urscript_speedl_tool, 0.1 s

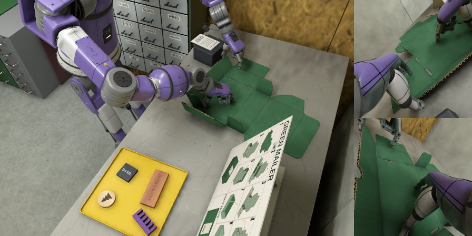R 132 904 816, 5 100 1, 98 -5 21, 79, tips 15 -20 118, 15 104 124, 6 44 74, -10 40 66. L 204 865 1024, 0 100 0, -67 0 74, 47, tips 15 -4 123, 15 -89 124, 6 -44 74, -10 -40 66. Base. Camera 914, -4 77 63, 100 5 0

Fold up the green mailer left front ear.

speedl(in_tool([0.000, 0.000, 0.000, 0.00, 0.00, 0.00]), a=5) # right
rq_move(87) # right
set_thumb([0.000, 0.000, 0.000]) # right
set_index([0.000, 0.000, 0.000]) # right
set_middle([0.000, 0.000, 0.000]) # right
set_ring([0.000, 0.000, 0.000]) # right
speedl(in_tool([-0.008, -0.074, 0.010, 0.00, 0.00, 0.00]), a=5) # left
rq_move(129) # left
set_thumb([0.000, 0.000, 0.000]) # left
set_index([0.000, 0.000, 0.000]) # left
set_middle([0.000, 0.000, 0.000]) # left
set_ring([0.000, 0.000, 0.000]) # left
set_base([0.000, 0.000, 0.00])
